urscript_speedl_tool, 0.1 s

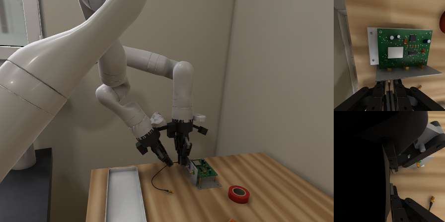R 21 373 659, 57 81 14, 25 0 -97, 1. L 73 371 675, 4 99 -16, 27 -17 -95, 16. Camera 425, 1 28 96, 100 -5 0

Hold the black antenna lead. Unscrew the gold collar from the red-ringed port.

speedl(in_tool([0.000, -0.001, 0.000, 0.00, 0.00, 0.00]), a=5) # right
rq_move(254) # right
speedl(in_tool([-0.001, -0.018, 0.004, -1.09, -0.01, 0.02]), a=5) # left
rq_move(250) # left
